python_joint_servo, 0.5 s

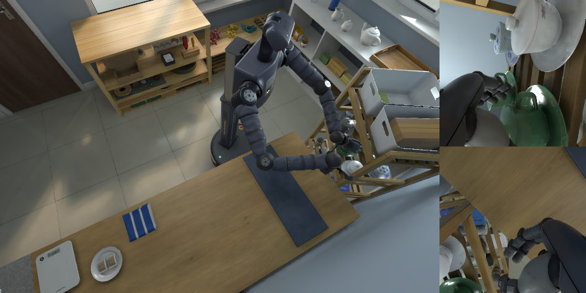R joints 62 37 -55 80 -102 83 -35, 639 -158 119, 32 80 -50, -18 -47 -87, 24, tips 15 27 125, 24 66 125, 6 67 125, -10 40 66, -21 39 59. L joints 70 0 -90 48 18 -76 49, 712 84 18, 12 61 -79, -99 8 -9, 91, tips 15 7 125, 21 -99 125, 4 -100 126, -13 -100 122, -28 -100 104. Torso joints 716. Base. Camera 341 -878 1201, -24 39 -89, 84 55 1
right.servo_j([1.087, 0.653, -0.956, 1.401, -1.782, 1.450, -0.604])
right.gripper.move(0.024)
right.move_thumb(0.015, 0.027, 0.125)
right.move_index(0.024, 0.066, 0.125)
right.move_middle(0.006, 0.067, 0.125)
right.move_ring(-0.010, 0.040, 0.066)
right.move_little(-0.021, 0.039, 0.059)
left.servo_j([1.214, -0.003, -1.578, 0.843, 0.312, -1.334, 0.854])
left.gripper.move(0.091)
left.move_thumb(0.015, 0.007, 0.125)
left.move_index(0.021, -0.099, 0.125)
left.move_middle(0.004, -0.100, 0.126)
left.move_ring(-0.013, -0.100, 0.122)
left.move_little(-0.028, -0.100, 0.104)
torso.move(0.716)
base.move(0.000, 0.000, 0.000)

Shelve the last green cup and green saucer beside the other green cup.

right.servo_j([1.084, 0.653, -0.956, 1.401, -1.783, 1.447, -0.604])
right.move_thumb(0.015, 0.028, 0.124)
right.move_middle(0.007, 0.067, 0.126)
right.move_little(-0.021, 0.039, 0.060)
left.servo_j([1.246, -0.067, -1.577, 0.986, 0.331, -1.537, 0.901])
left.move_little(-0.028, -0.101, 0.105)
torso.move(0.718)
